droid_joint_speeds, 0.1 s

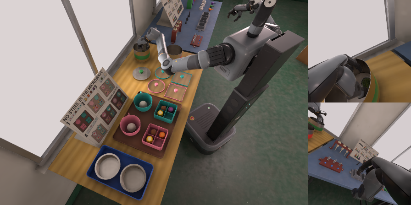R joints -16 52 35 130 75 -72 -8, 468 -419 236, 24 8 -97, 91 34 25, 26, tips 17 17 123, 26 76 125, 6 43 74, -13 41 66. L joints 40 42 -37 76 22 -72 80, 726 329 83, 13 -12 -98, -71 -70 -1, 30, tips 17 -14 123, 26 -78 125, 6 -44 74, -13 -40 67. Torso joints 628. Base. Camera -352 895 1026, 47 -29 -83, -54 -84 -1

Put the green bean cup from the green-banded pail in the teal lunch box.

[-0.01, -0.02, -0.01, 0.00, -0.02, 0.02, -0.01, 0.73, 0.000, 0.000, 0.000, 0.000, 0.000, 0.000, 0.000, 0.000, 0.000, 0.000, 0.000, 0.000, 0.01, 0.01, -0.30, -0.22, 0.02, 0.31, 0.19, 0.68, 0.000, 0.000, 0.000, 0.000, 0.000, 0.000, 0.000, 0.000, 0.000, 0.000, -0.010, 0.016, 0.010, 0.000, 0.000, 0.00]
